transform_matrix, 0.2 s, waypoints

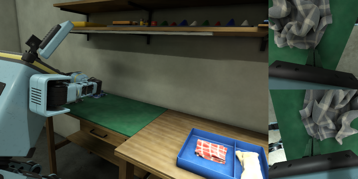R 478 113 20, 7 1 -100, 98 19 7, 2. L 485 288 20, 5 -1 -100, -99 15 -5, 2. Base. Camera -425 -947 513, 85 46 -27, 49 -87 5
right matrix: -0.190 0.980 0.066 0.478 0.982 0.189 0.007 0.113 -0.006 0.066 -0.998 0.020; gripper: 0.002
left matrix: -0.151 -0.987 0.052 0.485 -0.989 0.150 -0.014 0.288 0.006 -0.054 -0.999 0.020; gripper: 0.002
base: 0.000 0.000 0.000

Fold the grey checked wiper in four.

right matrix: -0.189 0.980 0.068 0.478 0.982 0.189 0.006 0.113 -0.007 0.068 -0.998 0.030
left matrix: -0.150 -0.987 0.054 0.484 -0.989 0.149 -0.014 0.288 0.006 -0.055 -0.998 0.030; gripper: 0.003
